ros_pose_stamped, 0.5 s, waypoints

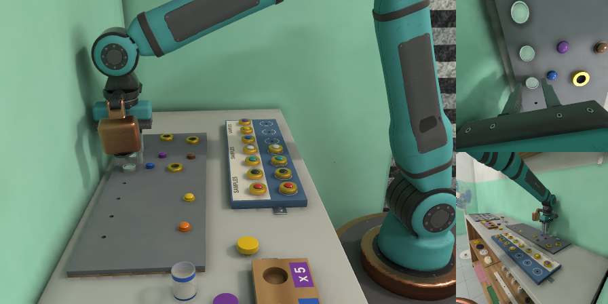R 737 200 39, 2 0 -100, -96 -27 -2, 37. Camera 401 948 414, 14 -90 -42, -99 -15 -2
pose: {position: {x: 0.7365, y: 0.2000, z: 0.0393}, orientation: {x: -0.796, y: 0.605, z: -0.008, w: 0.008}}
gripper: {position: 0.0373}

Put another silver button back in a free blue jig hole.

pose: {position: {x: 0.7363, y: 0.1991, z: 0.0259}, orientation: {x: -0.796, y: 0.605, z: -0.008, w: 0.009}}
